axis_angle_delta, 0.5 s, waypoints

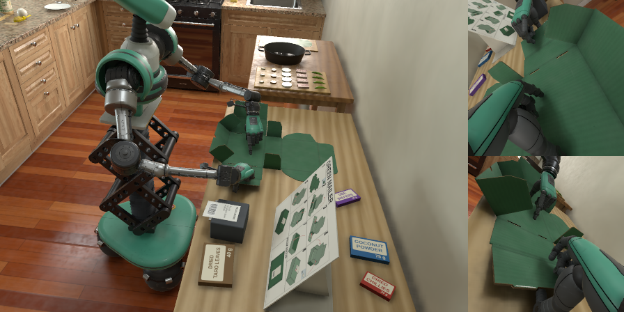R 482 -253 11, 15 31 -94, 39 85 35, 34, tips 14 13 109, 15 80 111, 6 44 74, -10 40 66, -21 39 59. L 495 16 12, 1 -1 -100, -19 98 -1, 73, tips 15 14 122, 15 -105 124, 6 -43 74, -10 -40 66, -21 -39 59. Base. Camera 518 -1400 935, -5 82 -57, 99 10 5

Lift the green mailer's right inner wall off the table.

right position: 0.0 5.7 6.2; rotation: 0.83 -0.34 0.44 8.5; gripper: 3.4; thumb: 0.1 0.0 0.1; index: -0.1 0.0 0.0; ring: 0.0 0.0 0.0; little: 0.0 0.0 0.0
left position: -0.1 0.2 -1.5; rotation: 0.77 0.59 -0.23 1.1; gripper: 5.8; thumb: -0.3 -1.3 0.3; index: 0.1 1.4 0.3; middle: 0.0 0.0 0.0; ring: 0.0 0.0 0.0; little: 0.0 0.0 0.0
base: 0.0 0.0 0.0
